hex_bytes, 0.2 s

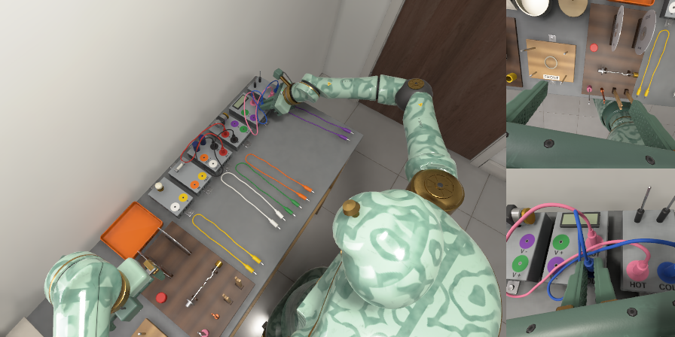R 46 921 722, -65 72 25, 35 -1 93, 11. L -223 660 54, 0 100 0, 67 0 74, 110. Base. Camera 974, 0 89 45, 100 0 0

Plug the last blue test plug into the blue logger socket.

800800800800800800C38800800800800800800000800800800
